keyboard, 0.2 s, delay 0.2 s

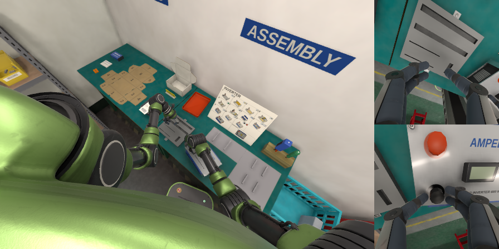R 31 928 322, 7 99 -9, 62 -11 -78, 32, tips 0 -25 145, 12 24 146, -12 24 146. L -111 867 495, 1 100 -1, 95 -1 -31, 30, tips 0 24 146, 12 -23 146, -12 -23 146. Base. Camera 1015, 0 87 49, 100 0 0

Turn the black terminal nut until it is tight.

R> r1 s1 q24
